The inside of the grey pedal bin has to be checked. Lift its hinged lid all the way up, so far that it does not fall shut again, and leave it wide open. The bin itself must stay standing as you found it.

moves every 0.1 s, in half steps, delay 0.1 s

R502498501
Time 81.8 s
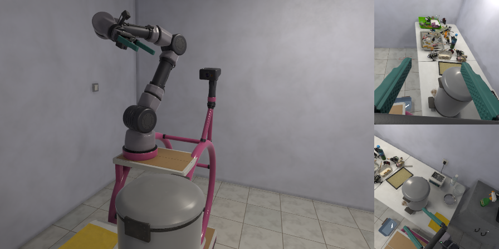C514 R465485477576539449447492415080e484471578

Re509500490
Re526498474
Re533498464
Re534498462
Re532500461
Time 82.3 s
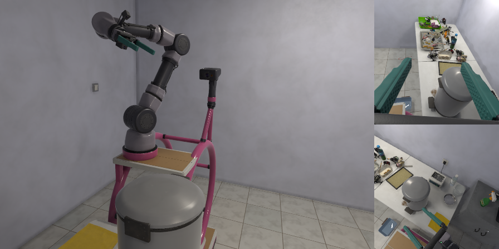C514 R465485477576539449447492416080e489471573

Re527500462
Re525500463
Re522500465
R504504499500500500460e524502467
R510518493504506501460e531510478
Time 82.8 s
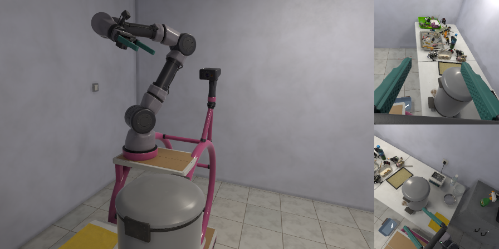C514 R465485477576539448447492416080e497471563

R518534486510514503460e546522484
R531548480513522504460e572538473
R537562473515528504460e594556454
R542570470517530505460e606570441
R544572471520532504500
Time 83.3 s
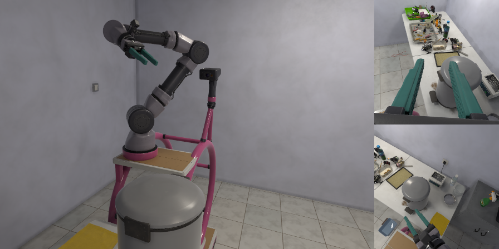C514 R472498472565547440433499426035e513479555

R544572471520532504500
R544572471517530505500
R546570471517530505500e584616453
R545570473520532504500e573620471
R544570475520532504500e562620488
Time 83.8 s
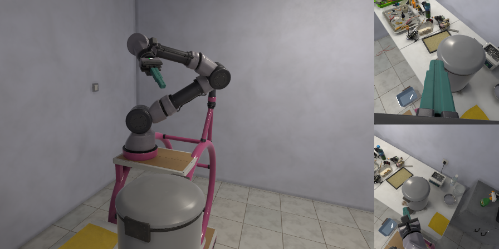C514 R484518463544560433414507450000e540507539

R544572475519532505500e550618500
R544572475517532505500e542616508
R543570475518532503500e533610509
R540572476520532504500e516580546
R538572475520532504500e500540587
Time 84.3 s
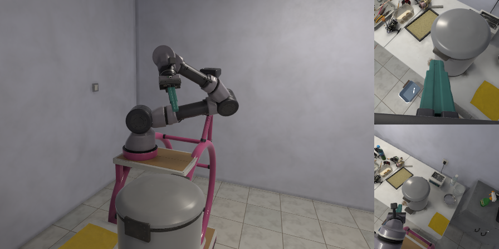C514 R496538455521574436402510480000e553539538

R538572475517530505500e492516593
R534574474517530505500e491510570
R530576475518532503500e494508542
R525576476518532503500e498508520
R519572476515530504500e501508502
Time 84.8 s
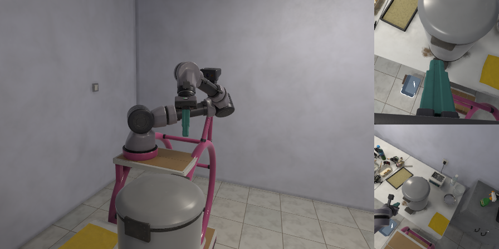C514 R505560448500585447401507511000e553545556

R512568479513528504500e503508490
R504560480514524502500e503500482
R499550483512518501500e504494480
R497536489508514502500e502492484
R496524493506510502500e501494490
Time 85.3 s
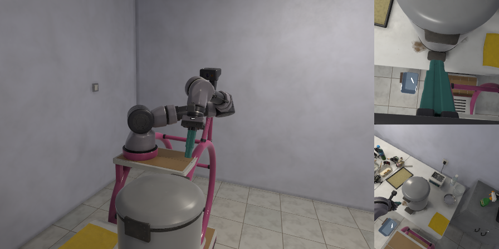C514 R507577442487591460406501533000e553546553

R497512497e500496494
hold
hold
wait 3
R499496504
hold
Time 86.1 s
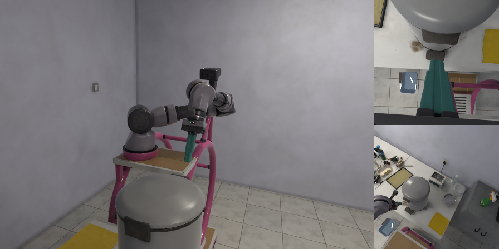C514 R507579441485591462407500536000e553545552

hold
R498500499
R495512495e499492498
R491528487500502500500e497484495
R488542482e496476493
R488552478498502499500e495472488
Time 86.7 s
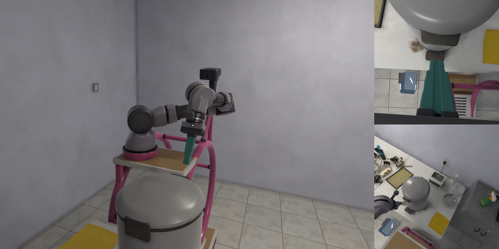C514 R506582440485591463407500537000e553543551

R488554476e494468484
R488552476e496468478
R488544478500502500500e495470474
R489536480e494472476
R492526483e495478480
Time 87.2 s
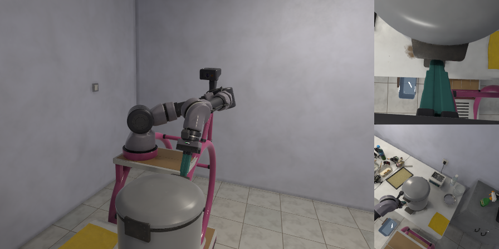C514 R503596433484591463408500538000e552535546

R495518488e496484484
R497508495
hold
hold
R499482502
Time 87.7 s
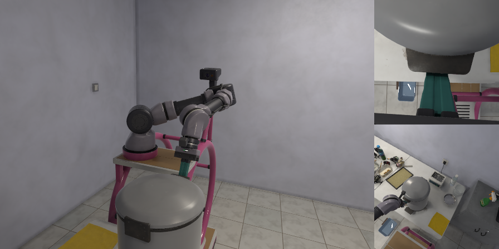C514 R502601430484591463408500538000e551531542

R499464502499498498500
R499446502
R500434500501498498500
R497418495501498496500
R494408490502500494500
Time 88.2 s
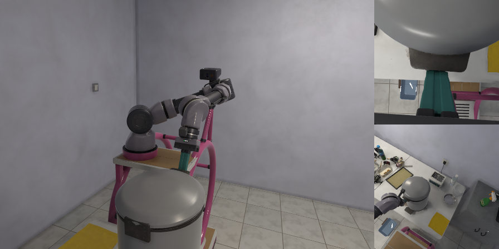C514 R502591430486591462407501537000e548524544

R491400481502502494500
R487398473500504494500
R485400467500506492500
R482402460500506492500
R478408452500506492500
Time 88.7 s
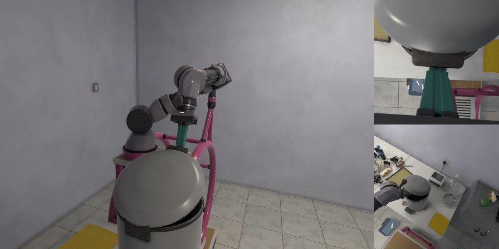C514 R500565424491593463408507539000e540507538

R476412445500506492500e470460437
R472418438500506492500e476474423
R472426432500506492500
R469434427500506492500
R466440422500506492500
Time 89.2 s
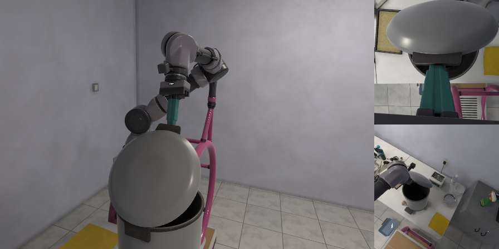C514 R493542408496593464412513545000e532496520

R463448417500506492500
R462456414500506492500
R463468417500506494500
R467478424502506494500
R473486434502506494500
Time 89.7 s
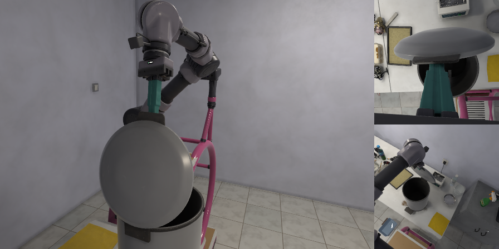C514 R483529385501594466415519550000e518490495

R475492443499504496500
R480496455499504496500
R485498465
R490498476499502498500
R494500486
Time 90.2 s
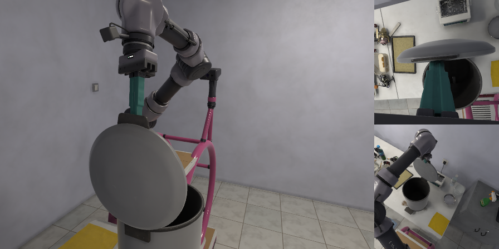C514 R477527370503594467418521554000e509493478

hold
R500498500
R499498502
hold
R500496506500500500540
R507492525501500498540
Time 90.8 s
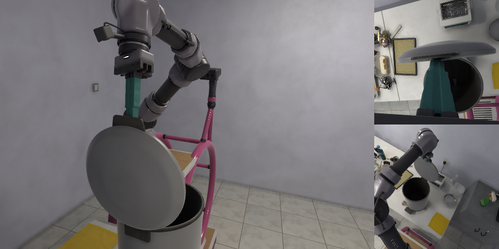C514 R476527368503594467419522554000e508494476

R515486548501500498540
R524474571502500499540e535490553
R527464587502500499540
R530460594502500499540
R525458594502500499500
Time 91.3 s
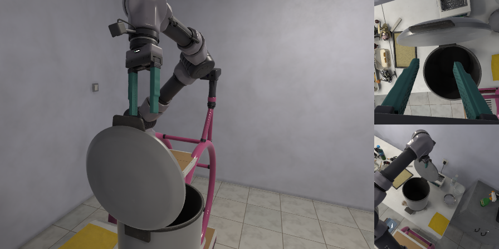C514 R481523382505595468419523554065e514490488

R522462585504500499500e521488564
R520466576504500499500e521496552
R516474561e513494543
R511480543
R506490523
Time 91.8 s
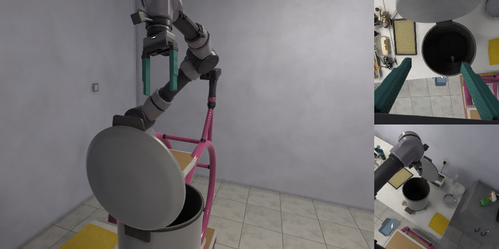C514 R487513403506595469419523555080e519487506

hold
hold
hold
hold
hold
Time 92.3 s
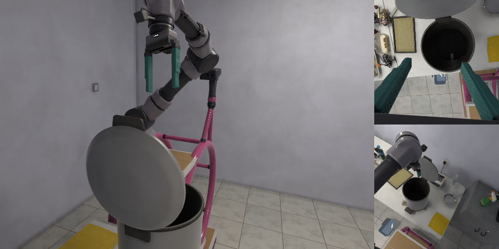C514 R487512405506595470419522555080e520486508

hold
hold
hold
hold
